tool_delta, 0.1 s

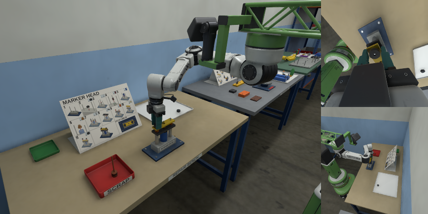R -20 510 812, 0 100 0, -46 0 89, 37. Base. Camera 1484, 0 45 89, 100 0 0

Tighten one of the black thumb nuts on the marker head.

R500500500500500442500 B500500500
